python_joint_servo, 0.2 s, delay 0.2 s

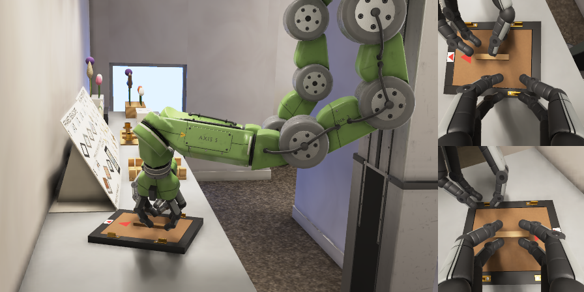R joints 10 -11 28 83 77 -112 50, 490 -105 71, 21 63 -75, 95 -33 -1, 26, tips 19 -21 146, 18 21 147, -18 21 146, -18 -21 147. L joints -15 -14 61 49 61 -114 35, 465 -11 71, -6 -40 -92, -95 31 -7, 26, tips 18 21 146, 18 -21 146, -18 -21 147, -18 21 146. Torso joints 772. Base. Camera 488 1090 510, -14 -96 -23, -99 13 4
right.servo_j([0.178, -0.184, 0.483, 1.449, 1.352, -1.959, 0.875])
right.gripper.move(0.026)
right.move_thumb(0.019, -0.021, 0.146)
right.move_index(0.018, 0.021, 0.147)
right.move_middle(-0.018, 0.021, 0.146)
right.move_ring(-0.018, -0.021, 0.147)
left.servo_j([-0.264, -0.253, 1.068, 0.861, 1.064, -1.982, 0.616])
left.gripper.move(0.026)
left.move_thumb(0.018, 0.021, 0.146)
left.move_index(0.018, -0.021, 0.146)
left.move_middle(-0.018, -0.021, 0.147)
left.move_ring(-0.018, 0.021, 0.146)
torso.move(0.772)
base.move(0.000, 0.000, 0.000)

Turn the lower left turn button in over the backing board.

right.servo_j([0.173, -0.187, 0.477, 1.450, 1.350, -1.938, 0.862])
right.move_ring(-0.018, -0.020, 0.147)
left.servo_j([-0.165, -0.115, 1.007, 0.703, 1.204, -2.059, 0.559])
